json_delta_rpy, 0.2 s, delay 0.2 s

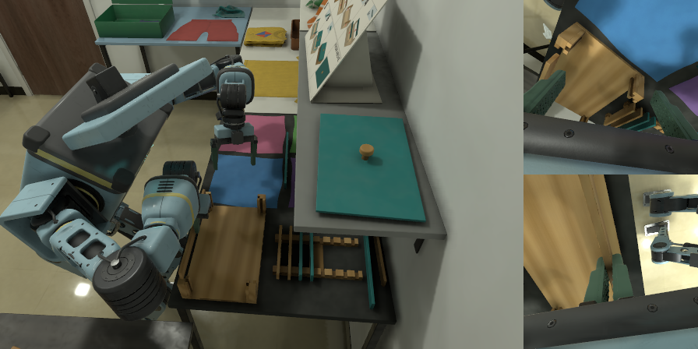R 337 -120 107, 0 0 -100, -100 -4 0, 7. L 415 97 165, 0 -34 -94, 88 44 -15, 110. Base. Camera 631 -701 910, -12 71 -70, 99 14 -3

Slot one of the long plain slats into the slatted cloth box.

{"right": {"position": {"x": -0.5, "y": 3.5, "z": -0.8}, "rotation": {"roll": -0.7, "pitch": -0.1, "yaw": 0.0}, "grip": 0.00}}
